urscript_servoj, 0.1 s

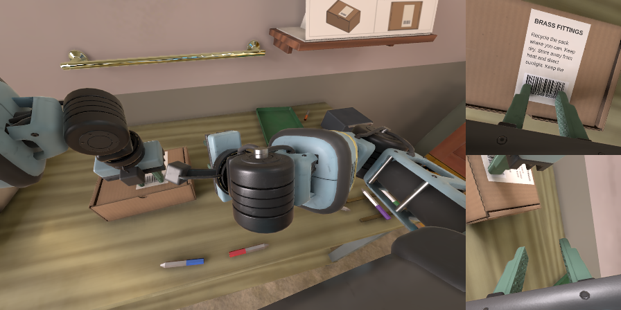R joints 107 26 -73 138 24 -106 -5, 491 -54 162, 84 15 -52, 53 -1 85, 44. L joints 141 29 -104 110 88 -77 79, 520 99 92, 24 -1 -97, -3 -100 0, 35. Torso joints 289. Base. Head -17 46. Camera 226 -24 431, 67 -20 -72, -29 -96 0
servoj([1.8695, 0.4560, -1.2766, 2.4072, 0.4244, -1.8548, -0.0836]) # right
rq_move(153) # right
servoj([2.4580, 0.5143, -1.8216, 1.9197, 1.5272, -1.3369, 1.3811]) # left
rq_move(175) # left
set_torso([0.289])
set_base([0.000, 0.000, 0.0000])
set_head([-0.2977, 0.8013])

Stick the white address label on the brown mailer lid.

servoj([1.8704, 0.4547, -1.2762, 2.4081, 0.4249, -1.8572, -0.0832]) # right
servoj([2.4743, 0.5329, -1.8064, 1.9270, 1.5494, -1.3561, 1.3656]) # left
set_base([0.000, 0.000, 0.0002])
